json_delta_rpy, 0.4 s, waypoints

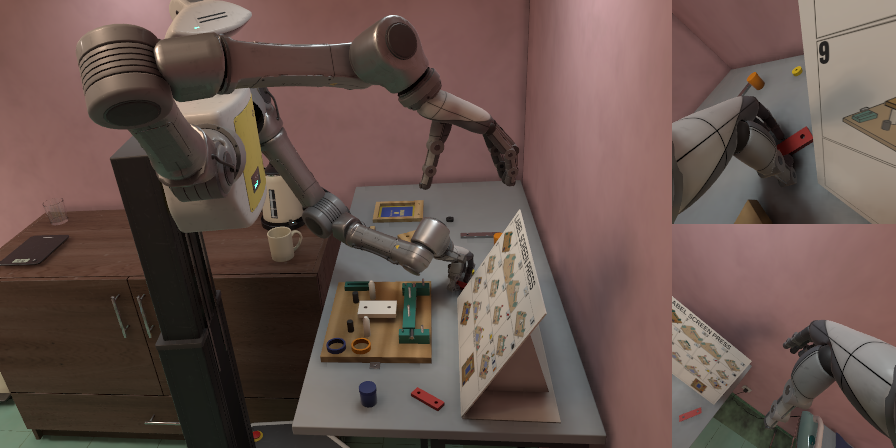R 535 -411 555, 0 0 -100, 100 0 0, 104, tips 9 -10 133, 25 112 135, 7 113 135, -11 113 131. L 607 114 4, 1 0 -100, -65 -76 0, 15, tips 16 -29 122, 17 -74 123, 7 -47 80, -11 -43 71. Base. Camera 399 -1259 922, -7 89 -45, 99 3 -11

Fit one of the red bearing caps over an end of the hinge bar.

{"right": {"position": {"x": 0.2, "y": -0.1, "z": 0.0}}, "left": {"position": {"x": -0.9, "y": -0.7, "z": -2.3}, "rotation": {"roll": -0.1, "pitch": 0.2, "yaw": -0.1}, "grip": 0.00, "thumb": {"thumb_x": 0.6, "thumb_y": -10.5, "thumb_z": -1.8}, "index": {"index_x": 1.2, "index_y": 9.5, "index_z": -2.1}, "middle": {"middle_x": 0.0, "middle_y": 0.0, "middle_z": -2.0}, "ring": {"ring_x": 0.0, "ring_y": -0.5, "ring_z": -2.0}}}
